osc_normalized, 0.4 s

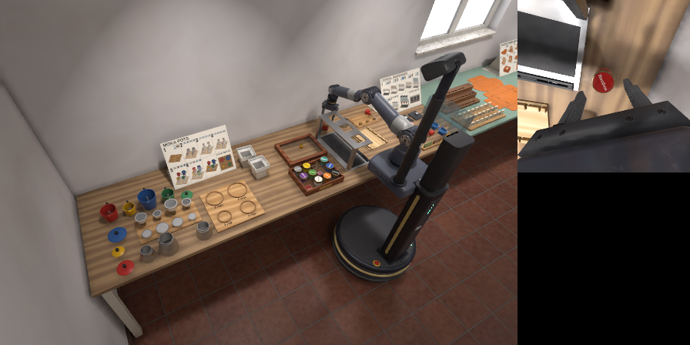R 721 42 105, -5 10 -99, 87 49 1, 72. Base. Camera -749 1422 1510, 61 -34 -72, -47 -88 1

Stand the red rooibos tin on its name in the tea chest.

[-0.009, 0.007, -0.101, 0.000, 0.000, 0.000, -0.30, 0.000, 0.000, 0.000]
